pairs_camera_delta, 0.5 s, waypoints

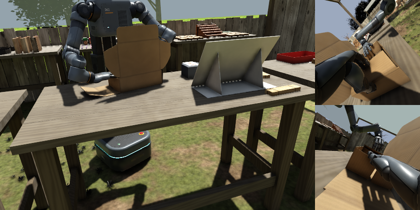R -272 -106 1257, 34 62 71, 75 -63 19, 27, tips 57 103 74, 33 141 99, 6 153 102, -22 145 97. L -40 -255 1350, -13 98 13, 77 1 64, 58, tips 17 -10 124, 27 -84 124, 6 -83 125, -16 -83 121. Base. Camera 1249, -4 -92 -39

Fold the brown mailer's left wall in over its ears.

R: position x=+0 y=+10 z=+5 rotation rx=+1.6 ry=-0.7 rz=+1.8 grip=+1 thumb thumb_x=+1 thumb_y=-1 thumb_z=+0 index index_x=+0 index_y=+1 index_z=-2 middle middle_x=+0 middle_y=-1 middle_z=+1 ring ring_x=+1 ring_y=-3 ring_z=+4 | L: position x=-3 y=+32 z=+10 rotation rx=-4.3 ry=+9.0 rz=-8.1 grip=-27 thumb thumb_x=+1 thumb_y=-22 thumb_z=-3 index index_x=-1 index_y=+13 index_z=+0 middle middle_x=+0 middle_y=+6 middle_z=-1 ring ring_x=+0 ring_y=+6 ring_z=+0
